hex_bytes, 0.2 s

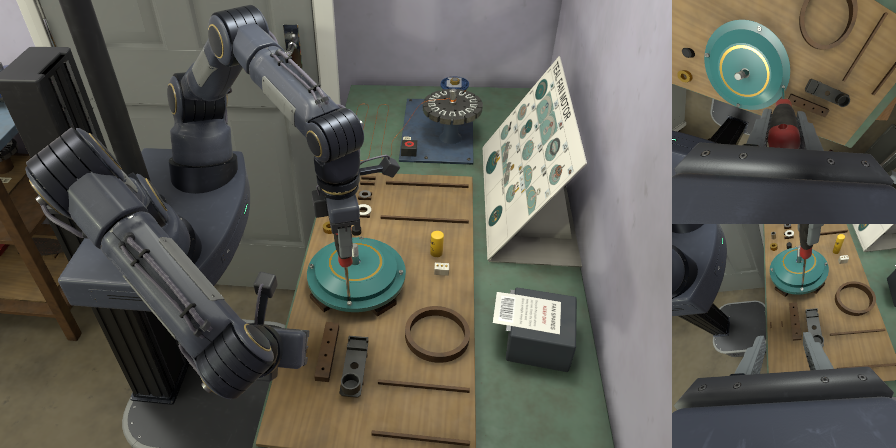R -129 746 594, 12 71 70, 99 0 -16, 50. L -35 747 799, 0 100 0, 15 0 -99, 33. Base. Camera 958, -4 66 75, 100 6 0

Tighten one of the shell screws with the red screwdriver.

8008008008008008008AA80B80C8038077FE2BEFFF800800800
